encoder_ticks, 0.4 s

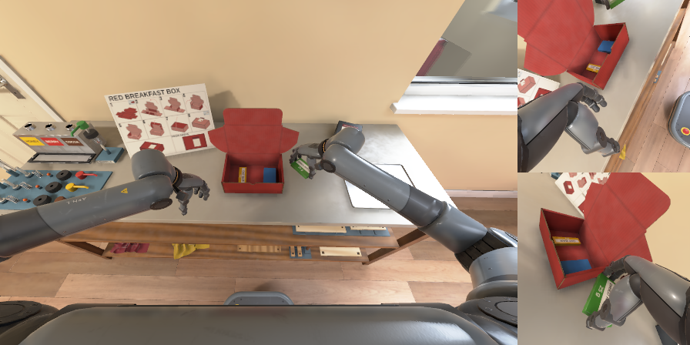R joints 25 54 -38 113 49 -57 15, 570 -169 130, -1 0 -100, 82 57 -1, 80, tips 17 0 124, 28 96 125, 6 97 125, -17 98 121. L joints 20 79 -45 137 53 -64 35, 419 214 129, -26 16 -95, -83 47 31, 69, tips 17 -4 124, 27 -90 125, 6 -90 125, -16 -90 121. Torso joints 721. Base. Head 0 52. Camera 125 0 669, 62 0 -79, 0 -100 0
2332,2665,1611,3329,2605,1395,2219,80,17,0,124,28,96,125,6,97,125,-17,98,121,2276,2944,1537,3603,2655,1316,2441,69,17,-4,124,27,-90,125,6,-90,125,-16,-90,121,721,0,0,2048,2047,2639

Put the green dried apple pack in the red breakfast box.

2401,2473,1528,3265,2336,1261,2514,65,18,11,125,28,91,126,6,95,125,-17,96,121,2276,2944,1537,3602,2655,1317,2441,69,17,-4,124,27,-89,125,6,-90,125,-16,-90,121,721,0,0,2048,2047,2639
